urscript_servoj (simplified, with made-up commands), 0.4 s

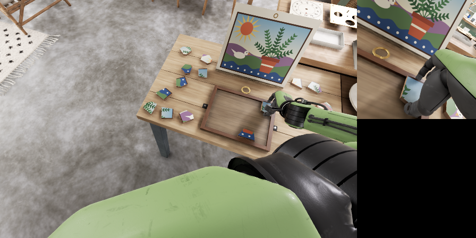R joints -44 71 107 -40 105, 348 -495 32, 16 2 -99, 74 -66 10, 33, tips 15 14 125, 15 81 126, 7 45 63, -10 43 55. Torso joints 750. Base. Head -17 64. Camera 109 -19 683, 42 -13 -90, -30 -95 0
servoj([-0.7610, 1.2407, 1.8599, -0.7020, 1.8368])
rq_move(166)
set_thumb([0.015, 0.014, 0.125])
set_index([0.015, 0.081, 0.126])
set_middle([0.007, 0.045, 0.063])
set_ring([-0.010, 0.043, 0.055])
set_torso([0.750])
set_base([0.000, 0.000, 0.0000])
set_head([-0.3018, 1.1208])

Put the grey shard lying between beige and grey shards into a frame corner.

servoj([-0.7612, 1.2423, 1.8598, -0.7029, 1.8380])
rq_move(152)
set_thumb([0.015, 0.011, 0.125])
set_index([0.015, 0.084, 0.126])
set_ring([-0.010, 0.043, 0.056])
set_base([0.000, 0.000, 0.0001])
set_head([-0.3028, 1.1209])
